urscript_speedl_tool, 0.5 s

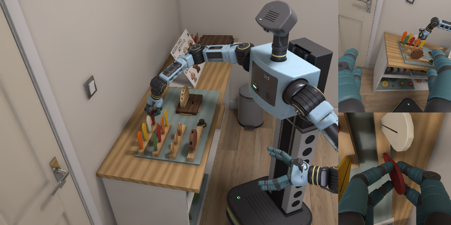R -192 1000 1403, -27 94 21, -92 -32 22, 1, tips 19 -8 130, 19 10 131, -19 9 131, -19 -9 130. L 261 803 744, -83 23 50, 41 -35 84, 112, tips 19 66 131, 19 -66 131, -19 -66 131, -19 66 131. Base. Camera 1125, -6 58 81, 100 10 0

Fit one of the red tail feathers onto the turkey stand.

speedl(in_tool([-0.068, 0.011, -0.075, 0.02, 0.09, 0.02]), a=5) # right
rq_move(255) # right
set_thumb([0.000, 0.000, 0.000]) # right
set_index([0.000, 0.000, 0.000]) # right
set_middle([0.000, 0.000, 0.000]) # right
set_ring([0.000, 0.000, 0.000]) # right
speedl(in_tool([0.000, 0.000, 0.000, 0.00, 0.00, 0.00]), a=5) # left
rq_move(0) # left
set_thumb([0.000, 0.000, 0.000]) # left
set_index([0.000, 0.000, 0.000]) # left
set_middle([0.000, 0.000, 0.000]) # left
set_ring([0.000, 0.000, 0.000]) # left
set_base([0.000, 0.000, 0.000])
